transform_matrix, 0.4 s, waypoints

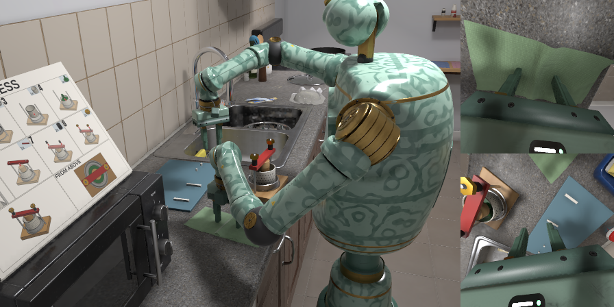R 486 -188 185, 0 0 -100, 78 62 0, 38. L 396 8 18, 0 0 -100, -95 32 0, 62. Base. Camera 128 1126 726, 20 -90 -39, -98 -21 -4
right matrix: -0.620 0.784 -0.003 0.486 0.784 0.620 0.001 -0.188 0.003 -0.002 -1.000 0.185; gripper: 0.038
left matrix: -0.320 -0.947 0.000 0.396 -0.947 0.320 0.004 0.008 -0.003 0.001 -1.000 0.018; gripper: 0.062
base: 0.000 0.000 0.000

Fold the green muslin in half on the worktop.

left matrix: -0.320 -0.947 -0.001 0.392 -0.947 0.320 0.004 0.009 -0.004 0.002 -1.000 0.019
